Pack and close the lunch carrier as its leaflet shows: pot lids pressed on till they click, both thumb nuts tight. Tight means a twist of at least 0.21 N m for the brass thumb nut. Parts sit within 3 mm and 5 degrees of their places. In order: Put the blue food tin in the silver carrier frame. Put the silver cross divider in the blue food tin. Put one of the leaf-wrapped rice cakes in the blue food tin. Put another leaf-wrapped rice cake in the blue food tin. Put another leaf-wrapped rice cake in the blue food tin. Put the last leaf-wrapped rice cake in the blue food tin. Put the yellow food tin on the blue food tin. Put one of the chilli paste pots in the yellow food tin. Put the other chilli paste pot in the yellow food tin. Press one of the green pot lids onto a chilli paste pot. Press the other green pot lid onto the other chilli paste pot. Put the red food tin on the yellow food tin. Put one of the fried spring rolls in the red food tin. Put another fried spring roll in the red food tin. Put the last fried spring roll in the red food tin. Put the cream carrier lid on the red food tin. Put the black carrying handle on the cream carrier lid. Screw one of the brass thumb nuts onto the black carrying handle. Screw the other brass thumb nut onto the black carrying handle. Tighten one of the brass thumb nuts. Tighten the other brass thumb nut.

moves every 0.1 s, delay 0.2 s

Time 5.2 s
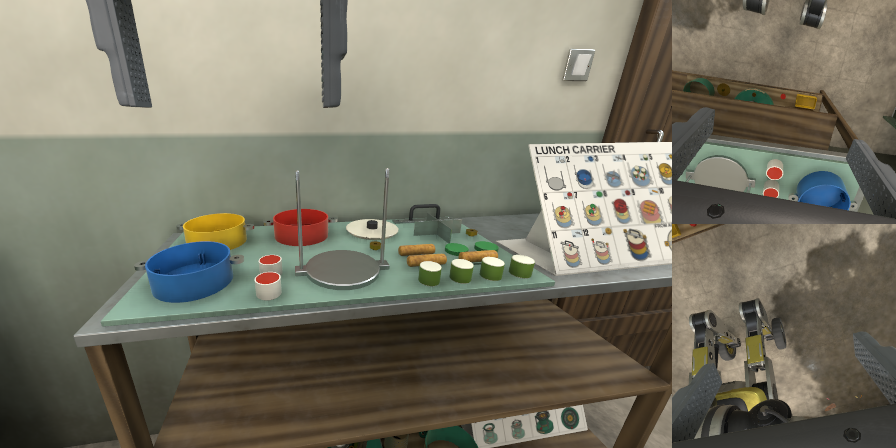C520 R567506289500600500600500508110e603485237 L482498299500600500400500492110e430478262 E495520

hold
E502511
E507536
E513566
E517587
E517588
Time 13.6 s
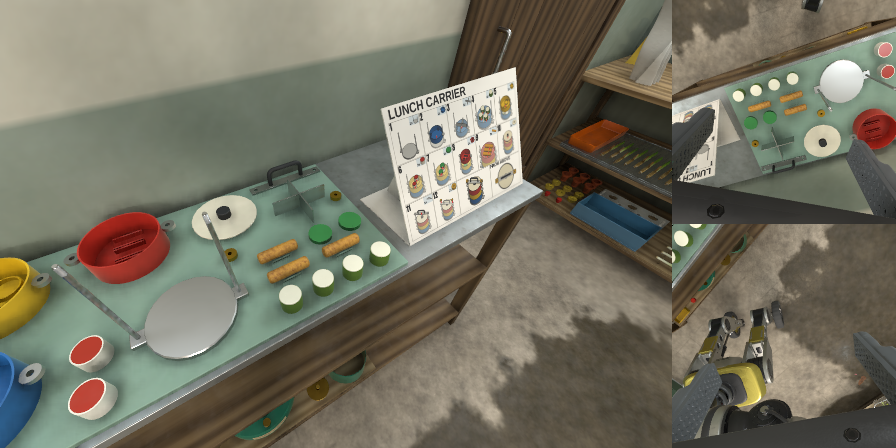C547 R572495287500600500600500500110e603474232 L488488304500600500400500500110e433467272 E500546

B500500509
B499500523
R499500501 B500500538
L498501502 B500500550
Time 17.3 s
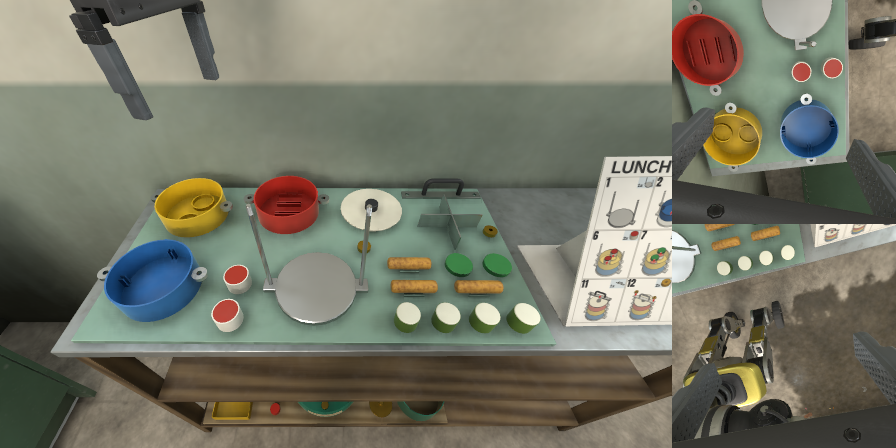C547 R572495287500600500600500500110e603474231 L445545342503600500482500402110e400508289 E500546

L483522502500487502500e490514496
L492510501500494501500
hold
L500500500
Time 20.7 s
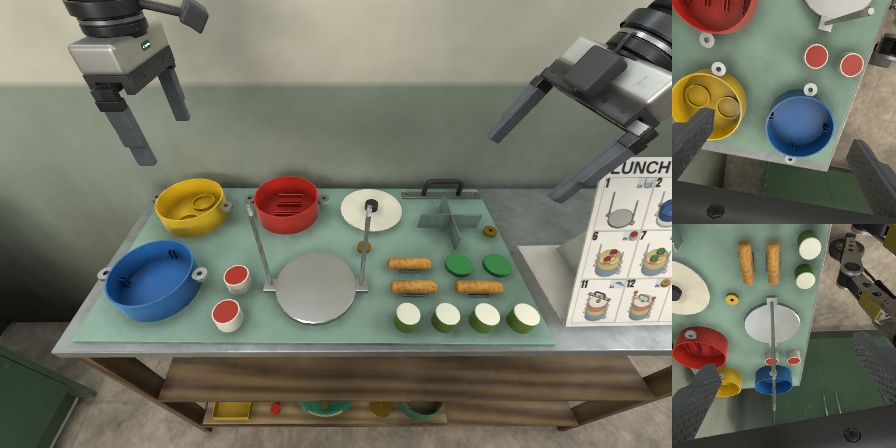C547 R550554328459591492520500402110e612533277 L438553343500600500499500400110e395514287 E500546

R479503517499506486500e475480525
R483502515500506486500e477476519
R487500514502506486500e478477516
R490498514503506487500e479480513
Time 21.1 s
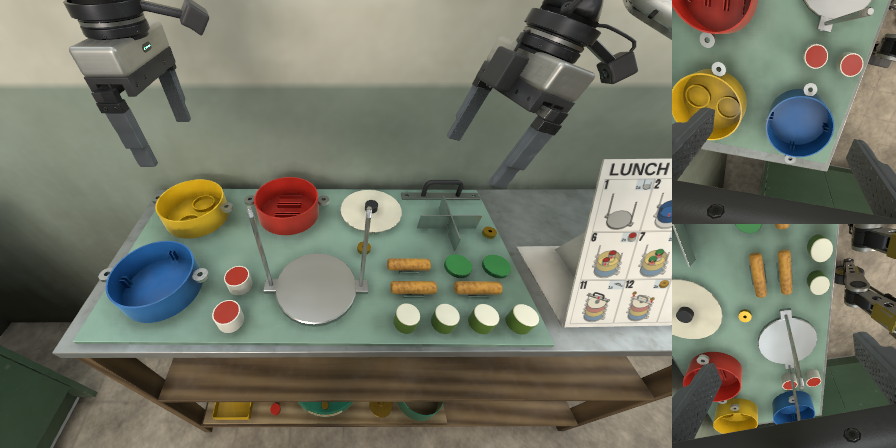C547 R542555336479597493510495401110e601523288 L438553343500600500499500400110e395514287 E500546

R492497512503505489500e482481510
R495498509503505490500e485484507
R497497508503504492500e487485505
R498498506502503494500
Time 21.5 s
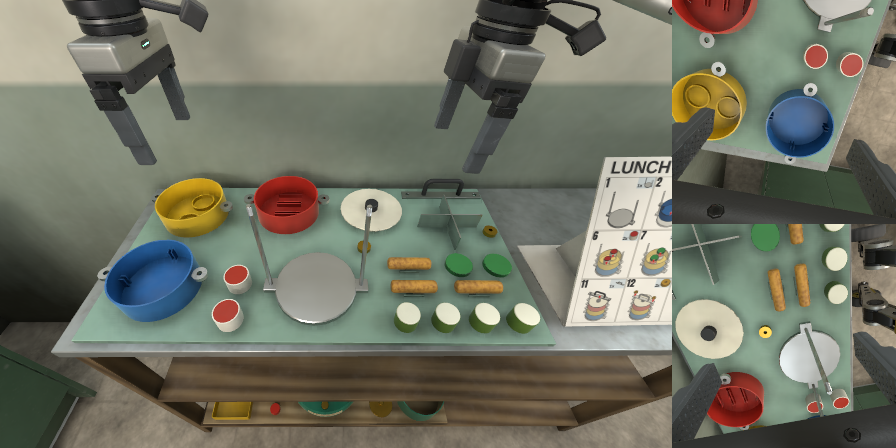C547 R539554340493600497503497400110e593516293 L438553343500600500499500400110e395514287 E500546

R499498504502502496500
hold
hold
hold
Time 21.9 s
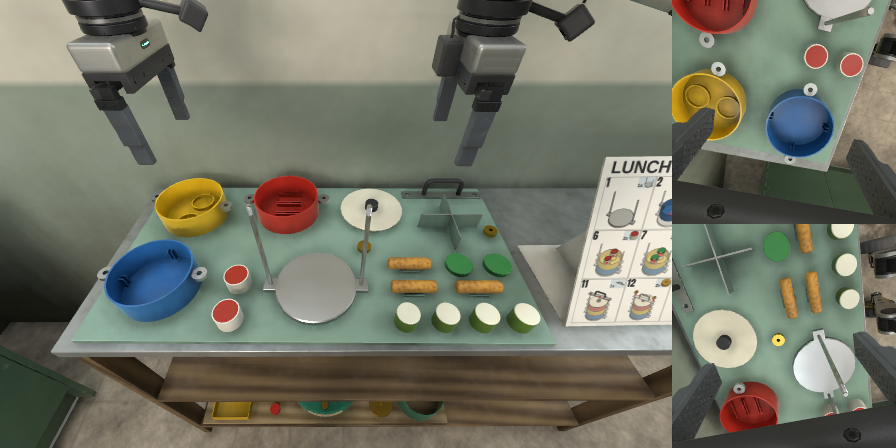C547 R538553342500600500499500400110e590513294 L438553343500600500499500400110e395514287 E500546

L494511498500500500460
L487523495500500500460
L481534493500500500460
L478539493500500500462
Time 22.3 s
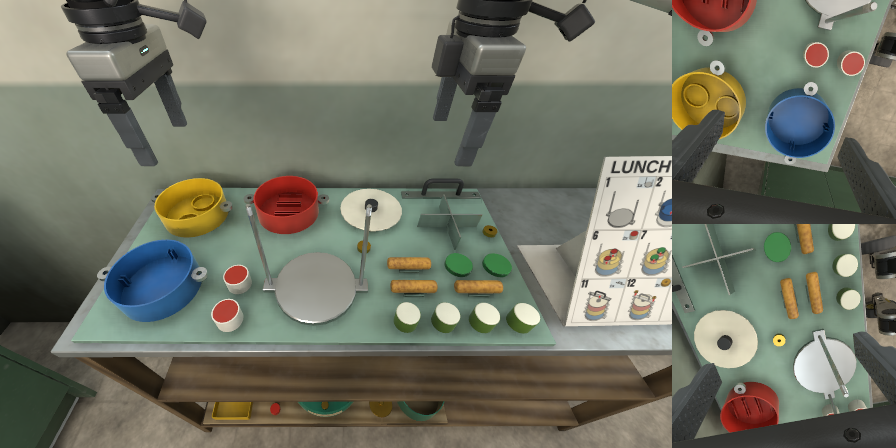C547 R538553342500600500500500400110e590513294 L435560342500600500499500400070e393517286 E500546

L476542492
L476542492
L477542492
L477541492
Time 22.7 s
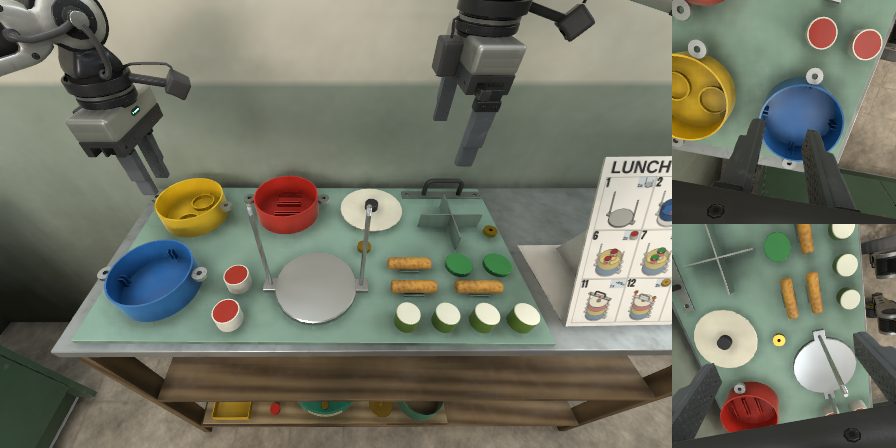C547 R538553342500600500500500400110e590513294 L426576339500600500499500400032e385525279 E500546

L476541492
L477540493
L481533494
L487524495
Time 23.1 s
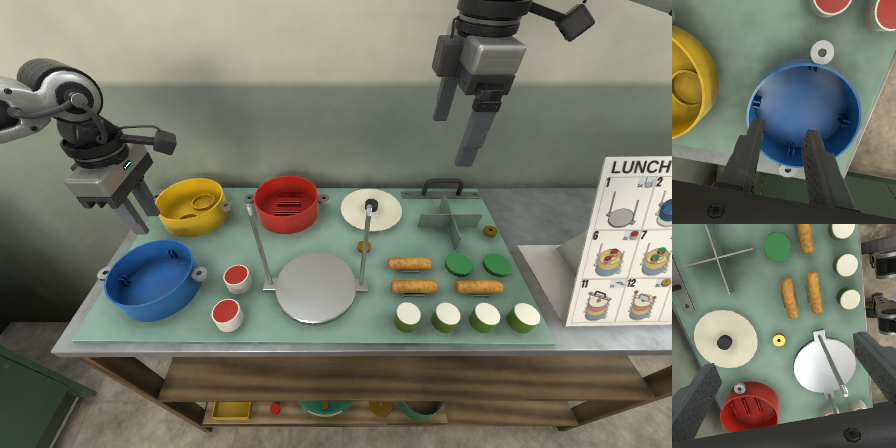C547 R538553342500600500500500400110e590513294 L414595335500600499499499400032e380531273 E500546

L493512497
hold
hold
hold
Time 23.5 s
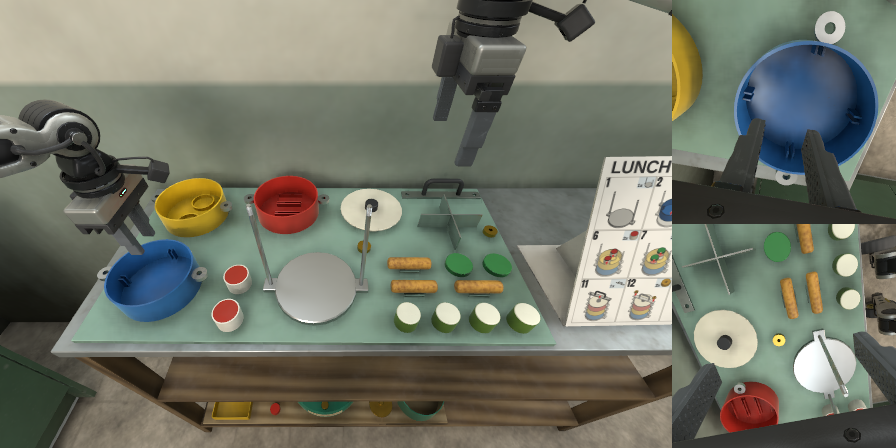C547 R538553342500600500500500400110e590513294 L412600334500600500499500400032e379533271 E500546

L501499512e506495510
L501501524e513499519
L501512529e516504521
L500526526e518512521
R500500500 L499532517501500501500e514515515
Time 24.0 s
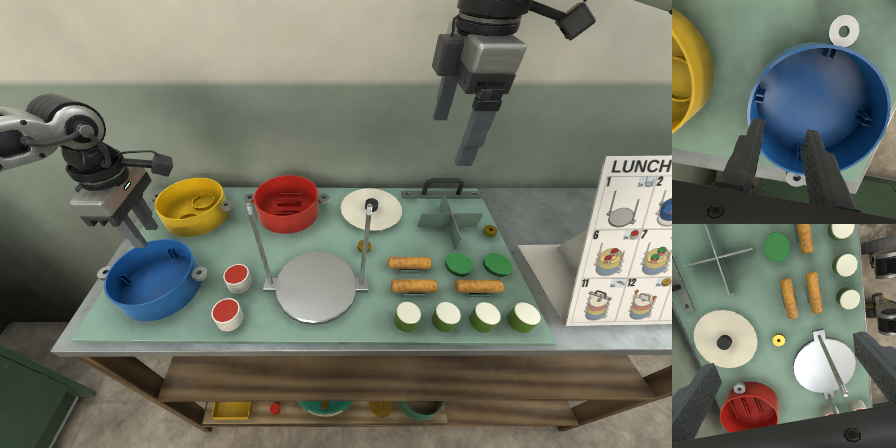C547 R538553342500600500500500400110e590513294 L412602342500600499499499400032e383534277 E500546

L500533507e508513507
L500527501
L500519500
L500509500
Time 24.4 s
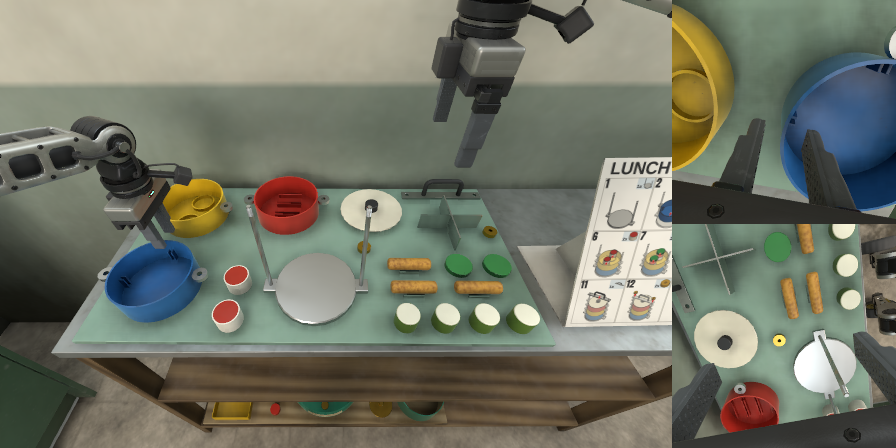C547 R538553342500600500500500400110e590513294 L412615347499600500499500400032e388539282 E500546

hold
hold
R500500500500500499460 L500500500500500500468
R500500500500500499460
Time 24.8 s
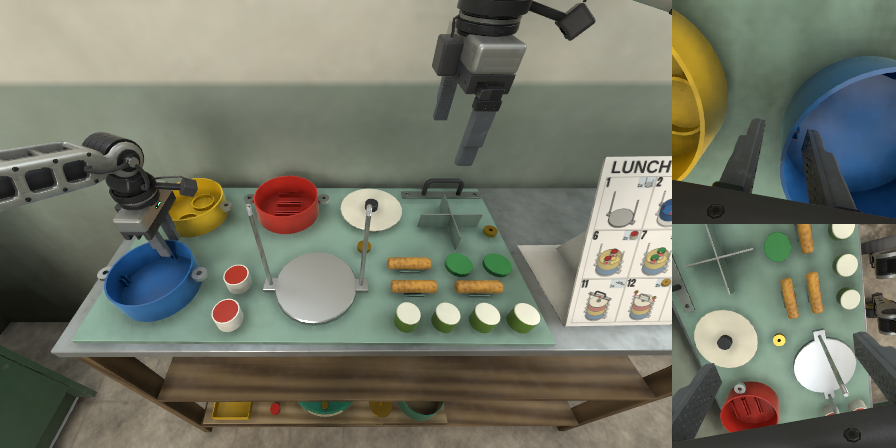C547 R538553342500600500500500400110e590513294 L412617347499600500499500400032e388540282 E500546

R500500500500500500460
R500500500500500500460
R500500500500500500460
R500500500500500500488
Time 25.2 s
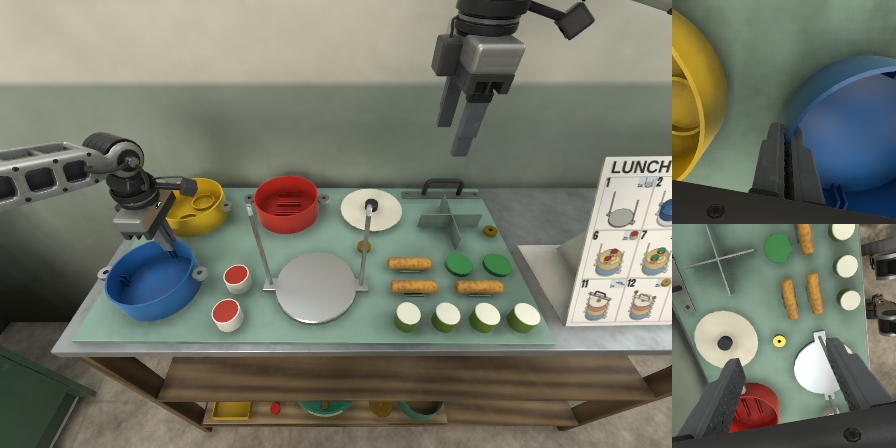C547 R538553342500600500500500400028e590513294 L412617347499600500499500400003e389540282 E500546

R501502501 L501498501
R506513507 L505485504
R512526513 L511470509
R518536518 L520461516
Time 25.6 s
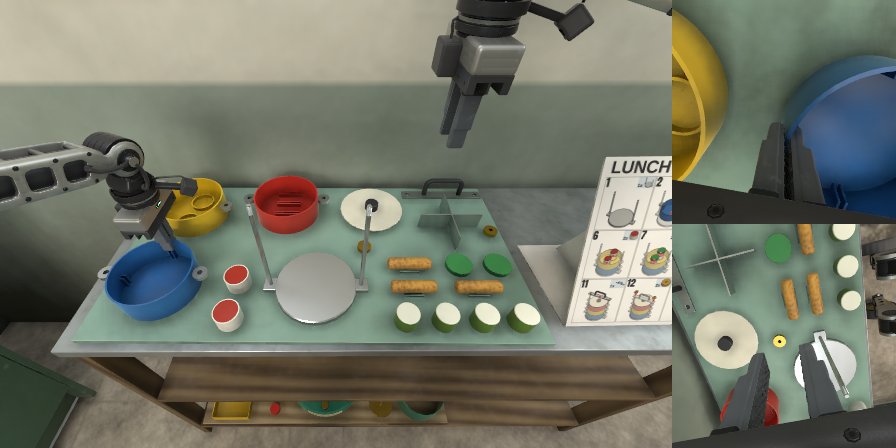C547 R540557344500600500500500400026e590514294 L414613348499600501499501400003e389539282 E500546

R521542522 L528459521
R522545523 L532458523
R522545523 L533458523
R521544523 L534458521
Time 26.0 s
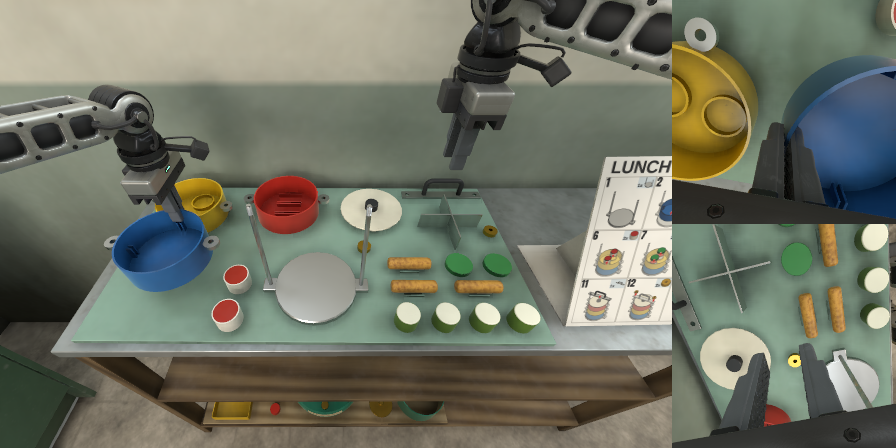C547 R549575353500600500500500400026e591522295 L425596357499600500499500400003e396533289 E500546

R521544523 L534458518
R522544523 L534457515
R521543522 L535456512
R517536518 L536456508
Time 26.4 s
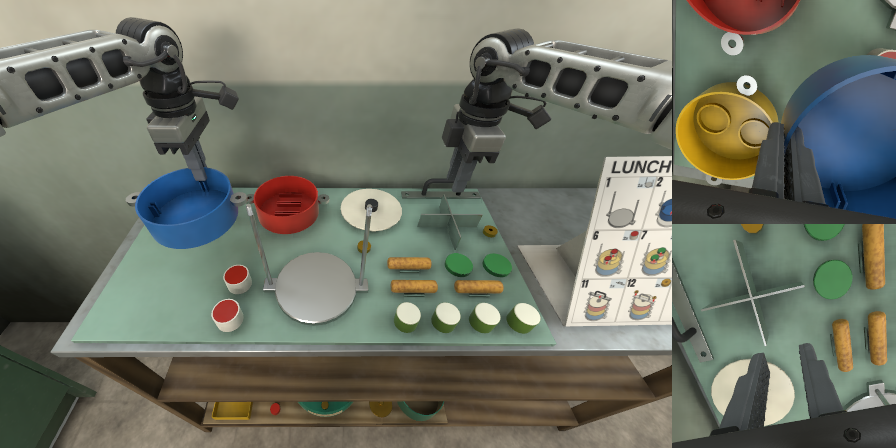C547 R557592362500600499500499400026e588531297 L438580363499600500499500400003e408526298 E500546

R513527514 L536457503
R507514508 L541463497
L546473490
L549485482
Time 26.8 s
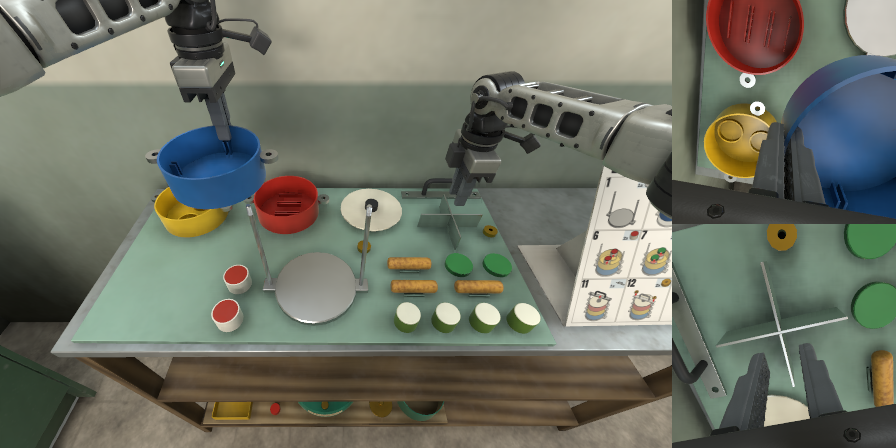C547 R563604368500600500500500400026e582538299 L458560364499600501499500400003e421517302 E500546

L550494476
L548499470e510495501
L545500468e510494501
L537500471
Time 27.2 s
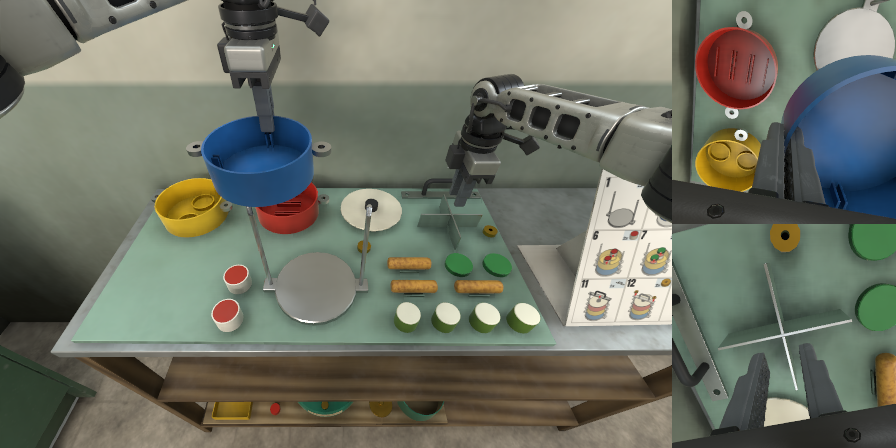C547 R563604368500600500500500400026e582538299 L478558353499600501499501400003e428514303 E500546

L528501478
L514501488
L504500496
hold
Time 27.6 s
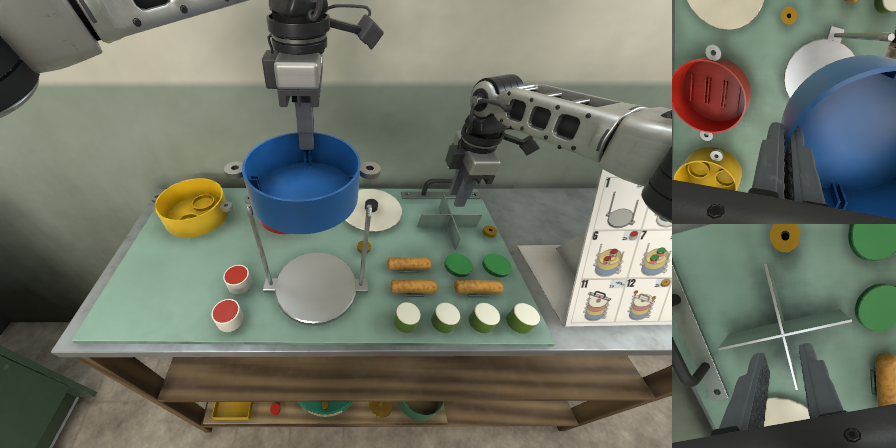C547 R563604368500600500500500400026e582538299 L488558346499600501499501400003e431514303 E500546

hold
L500511499499499500500
L500523499
L500529500499500500500
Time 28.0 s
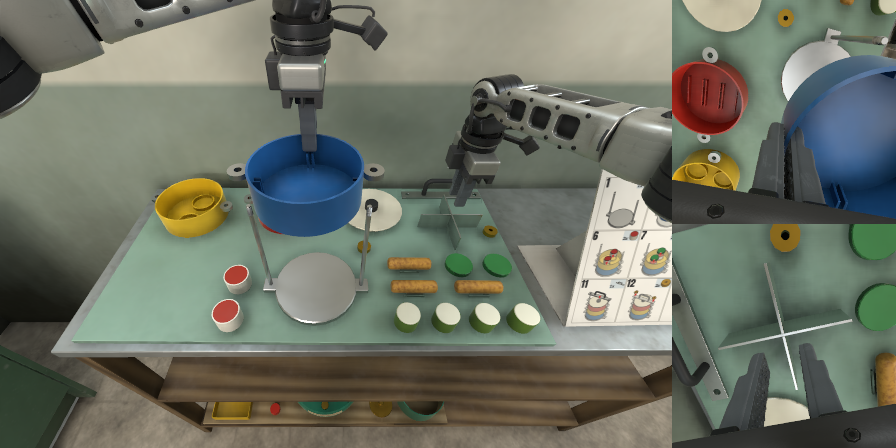C547 R563604368500600500500500400026e582538299 L488562346499600500500500400003e431514303 E500546

L500527500
R500500500 L500520499
L500513499
L500509500
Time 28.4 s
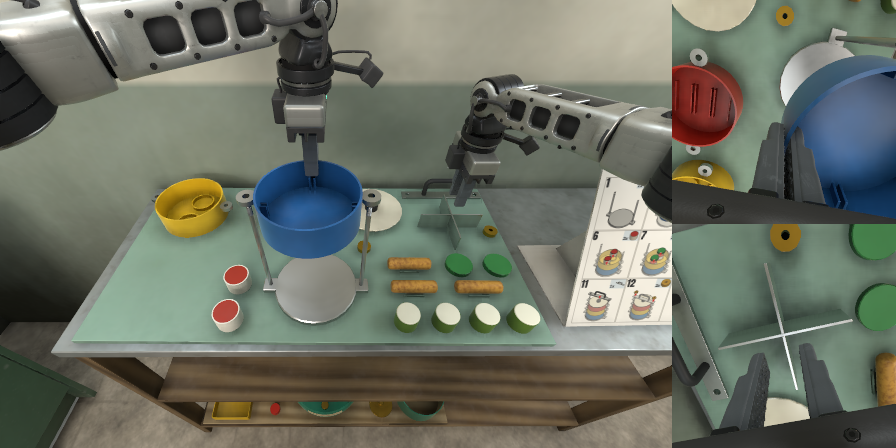C547 R563604368500600500500500400026e582538299 L488572345499600500499500400003e430520304 E500546

L500508500
L500505500
hold
hold
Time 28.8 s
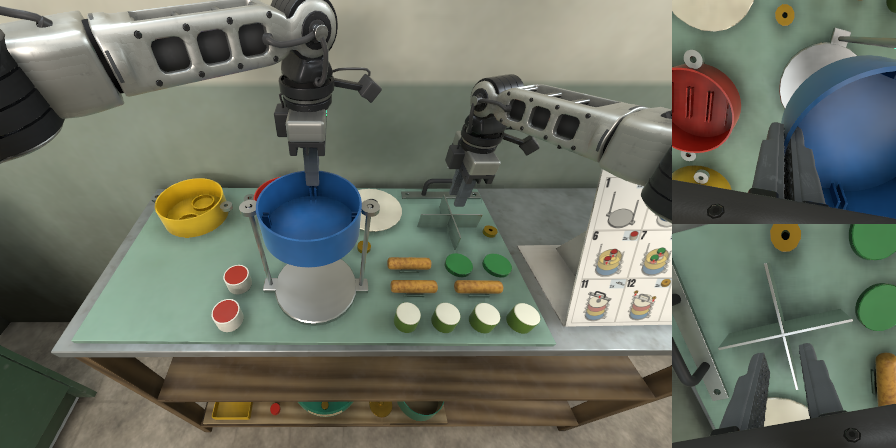C547 R563604368500600500500500400026e582538299 L488575346499600500499500400003e429522304 E500546

hold
R493511500 L500512500
R487523500 L500526500
R487532500 L500537500
R491533501 L500540499
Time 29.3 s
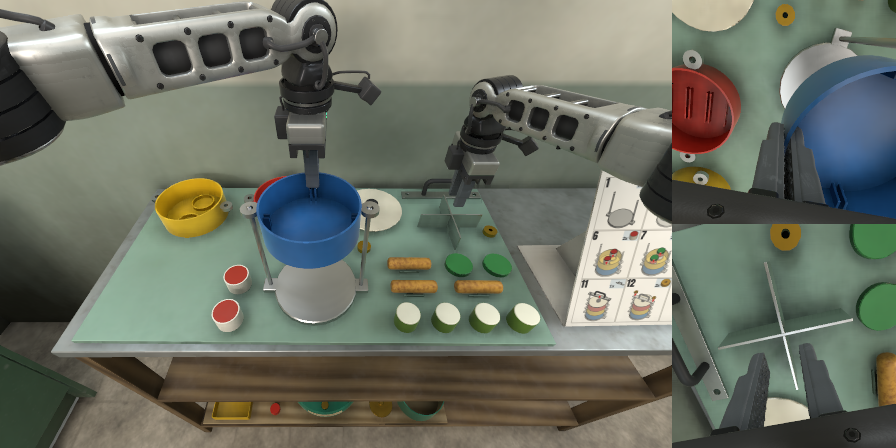C546 R561607368500600500500500400026e579540300 L488579346499600500499500400003e429525305 E500546

R495528500 L500541499
R499520500 L500541499
R501510500 L500540500499500500500
R500503500 L500538500
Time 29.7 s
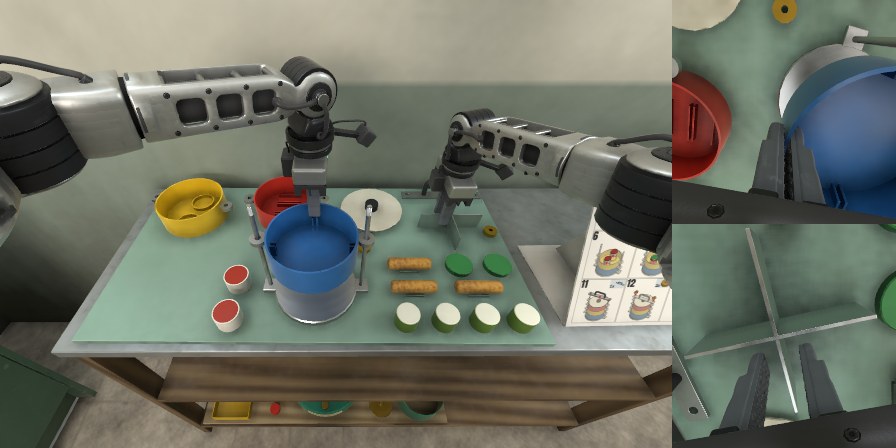C547 R558620368500600500500500400026e574546300 L488596345499600500499500400003e430534305 E500546

L500529500
L500519499
L500512499
L500509500
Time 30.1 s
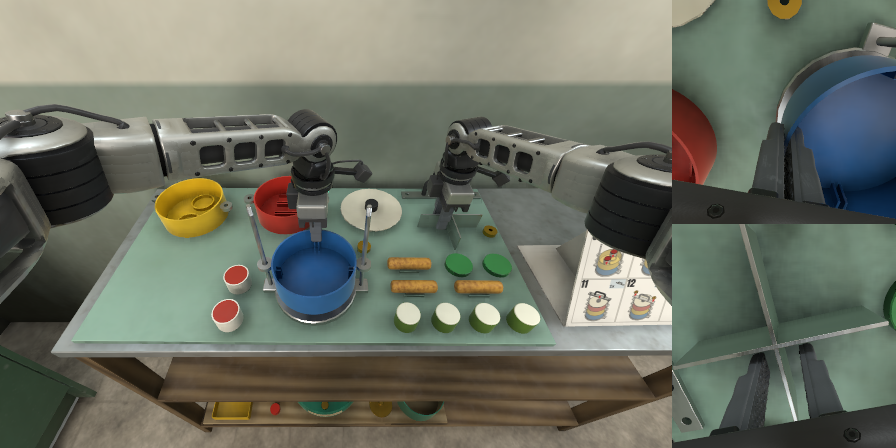C547 R558622368500600500500500400026e574547300 L488611346499600499499499400003e432541304 E500546

L500505500
hold
hold
R500500500500500500474 L500500500500500500529
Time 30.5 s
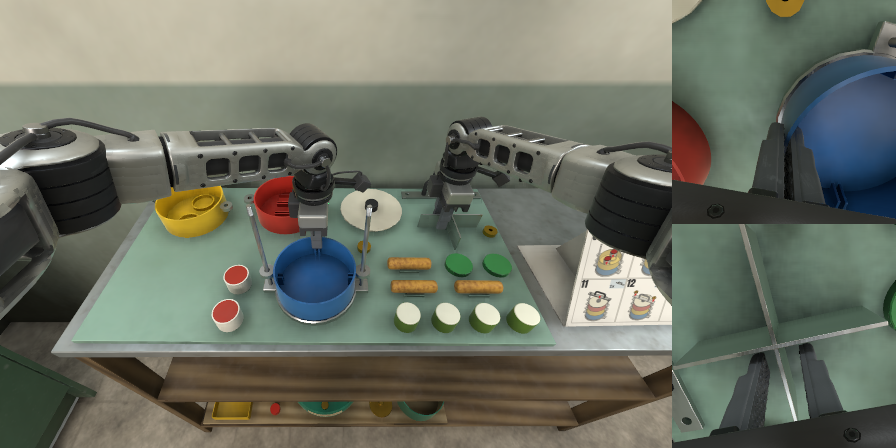C547 R558622368500600500500500400026e574547301 L488615346499600499499499400003e432542304 E500546

hold
hold
hold
R499498500 L500498499
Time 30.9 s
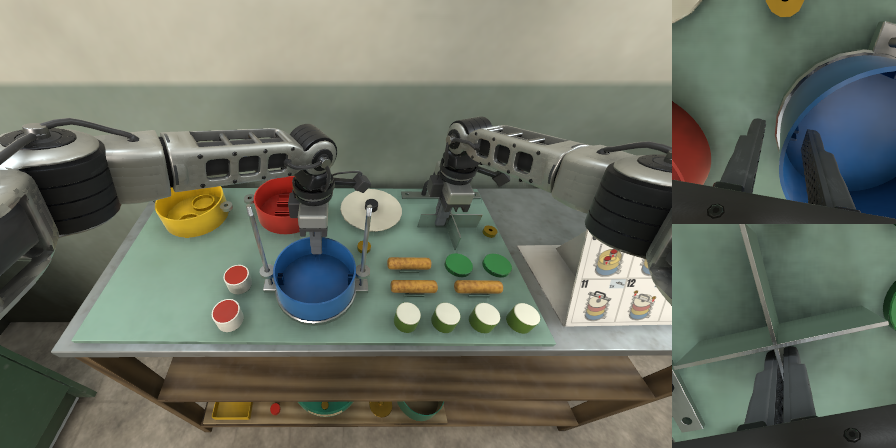C547 R558622368500600500500500400002e574547301 L488615346499600500499500400032e432542304 E500546

R497485498500498500500 L500487499
R493469495500495500500 L498473500
R485460489500490500500 L490464502
R477458484500485500500 L480464504500501500500
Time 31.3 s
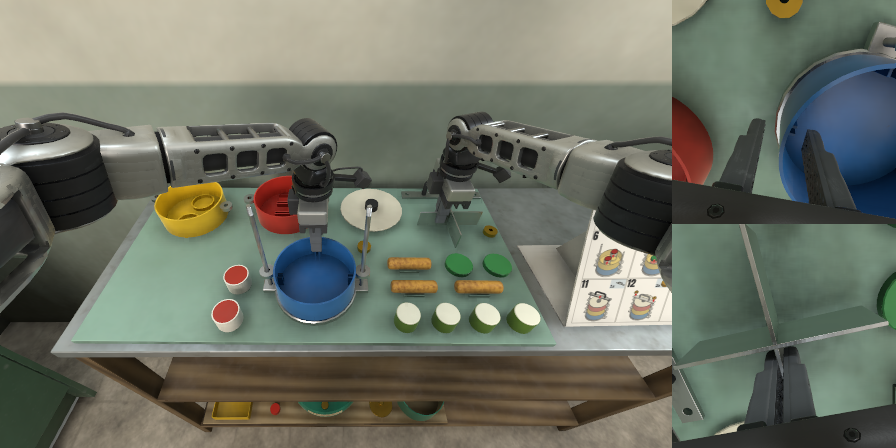C547 R555613367500600500505500400002e577543300 L488607345500600500499500400032e431539304 E500546

R472460481499482500500e511476499 L465476507500503500500
R470461480499481500500 L453491509500503500500
R470463480499481500500 L448500510500503500500
R470462480499480500500 L448502510500503500500
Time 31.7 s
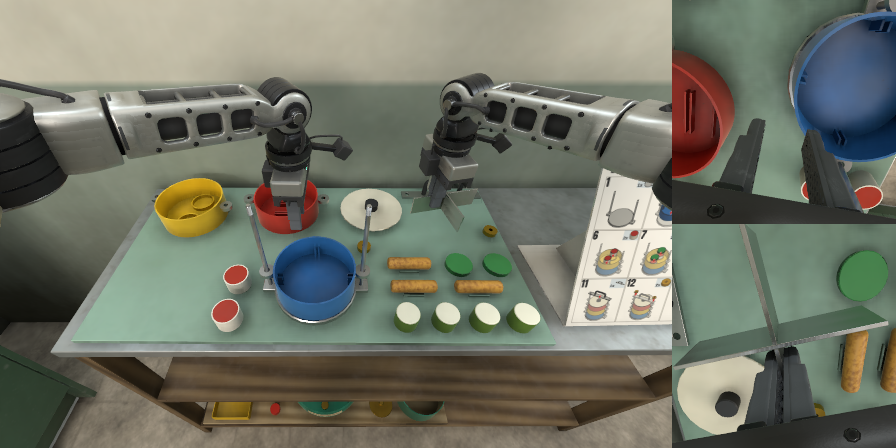C547 R545597360500600500528500404002e583533299 L474598348499600500496500400032e420533302 E500546

R470463480499480500500 L448502510500503500500
R470463480500481500500 L448502510500503500500
R470463480500481500500 L448502510500504500500e477497487
R470463480500481500500 L448502510500504500500
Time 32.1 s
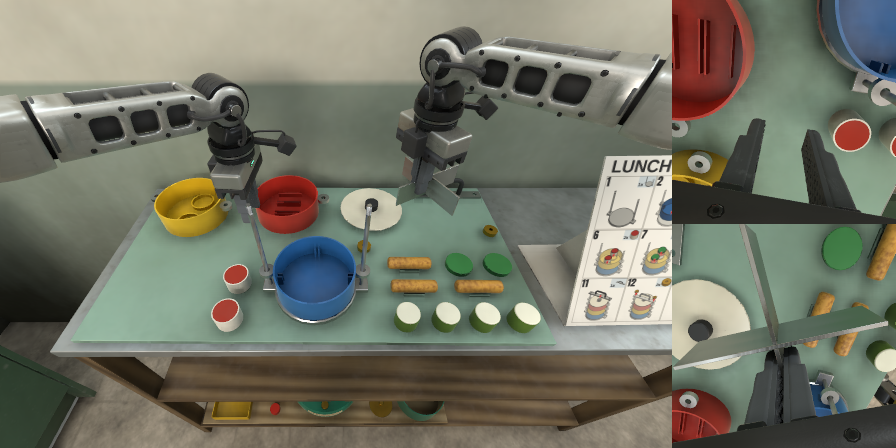C547 R532581351501600500554500416002e583525299 L452599353500600500491500400032e407533297 E500546

R470464480499481500500 L447503510500503500500
R471467480499481500500 L447503510500503500500
R470474480500481500500 L448501510500503500500
R470483480500480500500 L450501510500503501500
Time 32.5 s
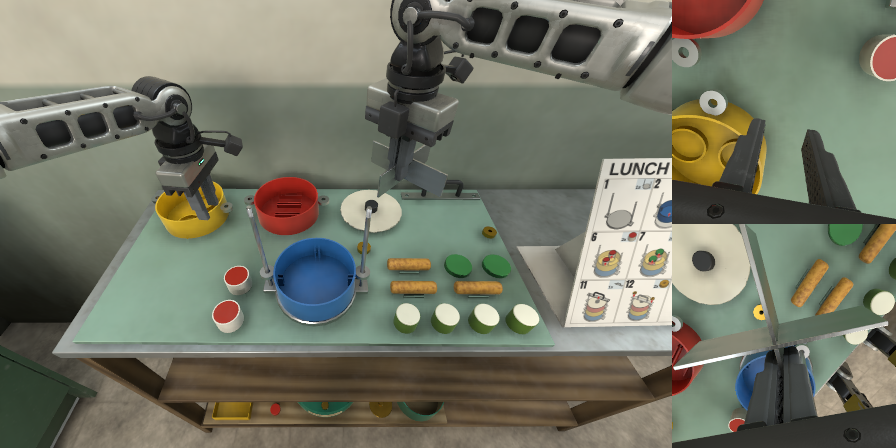C547 R519567342501600500576500435002e578518301 L429601357500600500486500401032e399534292 E500546

R471491480500480500500 L458502508500503501500
R471496480499481501500 L469502506
R471498480499481501500 L483501503
R470498480500481500500
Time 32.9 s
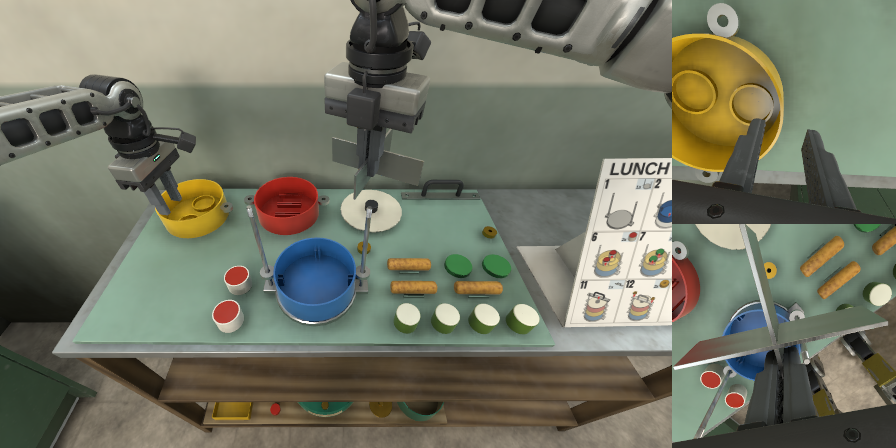C547 R506562333500600500592500460002e571516302 L411602361500600500482500402032e398535291 E500546

R470498480500481500500
R471501481500482500500
R476514484500484500500
R481529487500488500500
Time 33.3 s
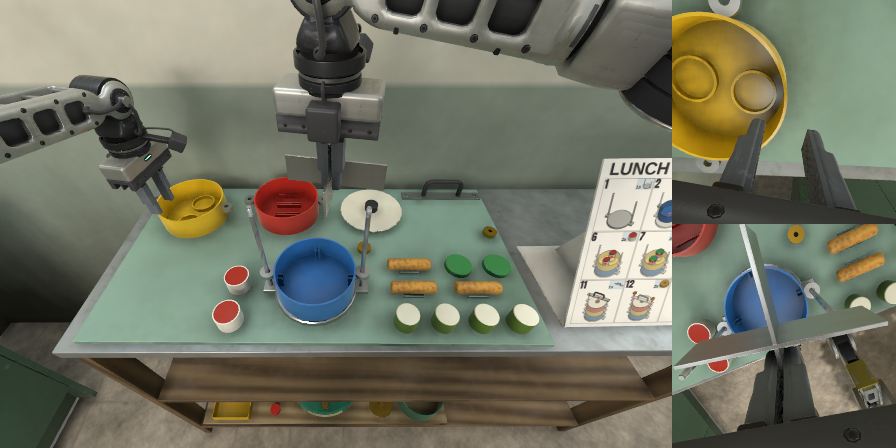C547 R492562324500600500600500491002e562516304 L409602361500600500482500402032e398535291 E500546

R489543493500493501500
R497552498
R500556500
R500554500
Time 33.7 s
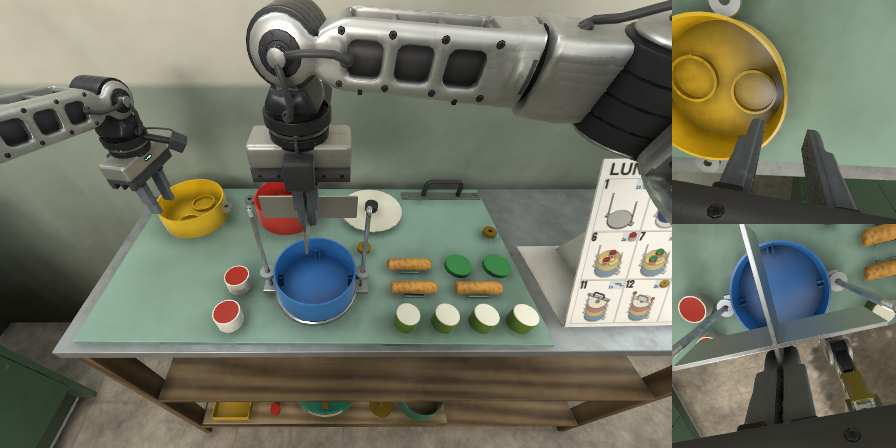C547 R488582321500600500600500500002e558524305 L409602361500600500482500402032e397535291 E500546

R500545500
R500534500
R500518500
hold
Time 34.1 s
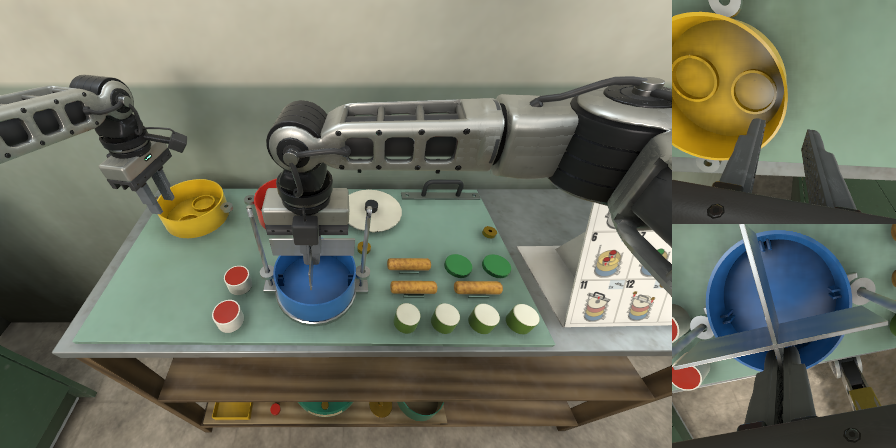C547 R488600321500600500600500500002e558535305 L409602361500600500482500402032e397535291 E500546

hold
hold
hold
R501511500501500499500
R501522500
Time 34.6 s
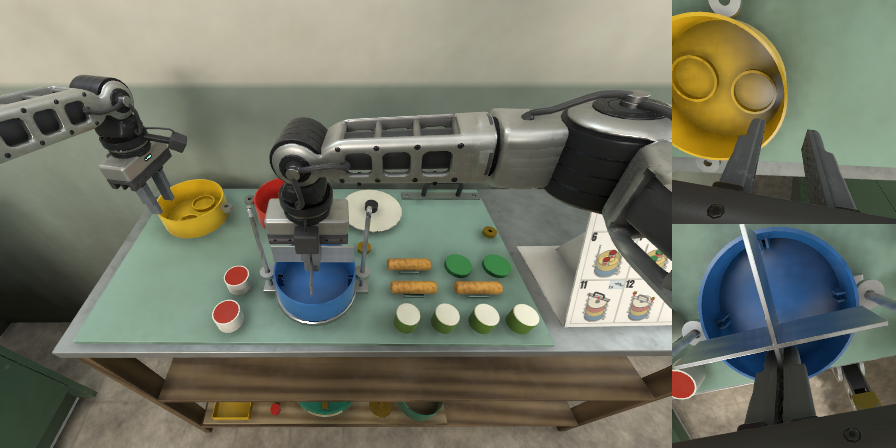C547 R488601322500600500600500500002e558536305 L409602361500600500482500402032e397535291 E500546

R500525500
R500521500
R500515500
R500510500
